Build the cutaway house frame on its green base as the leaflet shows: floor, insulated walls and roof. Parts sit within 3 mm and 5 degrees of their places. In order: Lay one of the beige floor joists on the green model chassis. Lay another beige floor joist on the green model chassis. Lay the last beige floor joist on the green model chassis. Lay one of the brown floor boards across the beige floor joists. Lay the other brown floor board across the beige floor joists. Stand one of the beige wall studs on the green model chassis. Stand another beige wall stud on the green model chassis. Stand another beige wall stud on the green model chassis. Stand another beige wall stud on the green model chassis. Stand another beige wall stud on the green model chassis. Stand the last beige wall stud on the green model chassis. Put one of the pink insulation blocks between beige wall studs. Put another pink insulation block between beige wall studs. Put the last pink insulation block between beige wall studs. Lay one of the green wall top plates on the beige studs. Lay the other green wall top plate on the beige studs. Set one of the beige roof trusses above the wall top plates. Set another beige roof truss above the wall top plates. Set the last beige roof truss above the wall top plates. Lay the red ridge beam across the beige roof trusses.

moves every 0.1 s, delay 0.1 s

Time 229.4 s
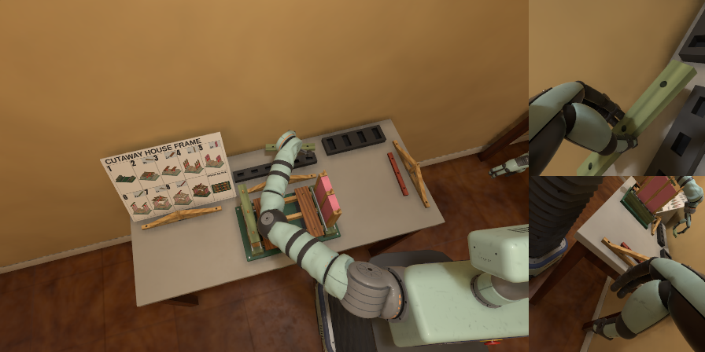C565 R721763371499600500400499493041t513512605i517566605m504566605e743711304 L527765404499600502491502400023t514477605i517442606m503443609e506717309

L540463490500517499500
L538462488500517499500
L536463485500517499500
L531464479500518499500
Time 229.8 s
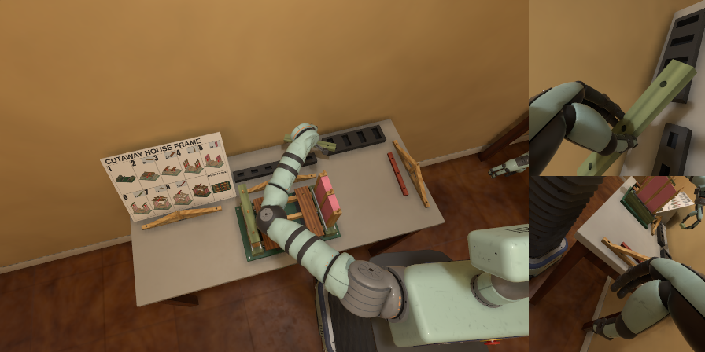C565 R721763371500600500400500493041t513512605i517566605m504566605e743711304 L544750401500600502466502406023t514477605i517442606m503443609e505712311

L525464473499519500500
L517466466499519500500
L511468461500519499500
L503470456499518499500
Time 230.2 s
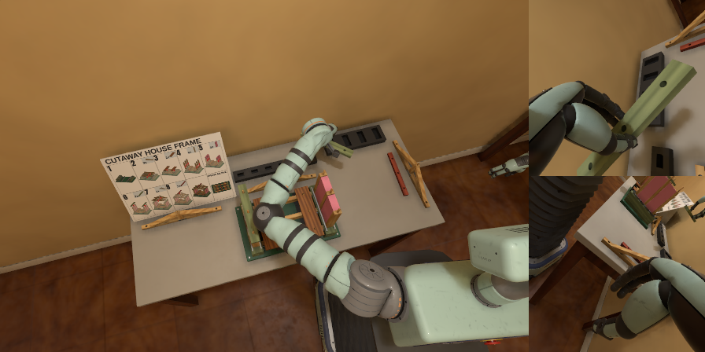C565 R721763371499600500400499493041t513512605i517566605m504566605e743711304 L556733387500600502439502421023t514477605i517442606m503443609e500704308

L497473453499517499500
L495475452499517499500
L495475451499517500500
L494479452499518500500
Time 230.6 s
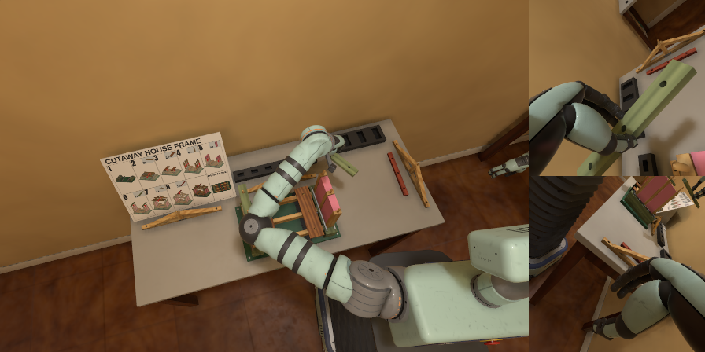C565 R721763371499600500400499493041t513512605i517566605m504566605e743711304 L556722367501600503420503439023t514477605i517442606m503443609e491696296

L494483453498518500500
L494485454498518500500
L495490458499518499500
L497506473499514499500
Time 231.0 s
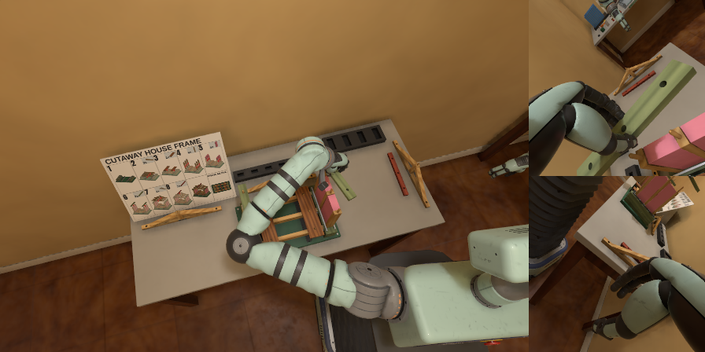C565 R721763371499600500400499493041t513512605i517566605m504566605e743712304 L554715347501600502407502463023t514477605i517442606m503443609e486690284

L498519489499509500500
L499515497499505500500
hold
L500499498
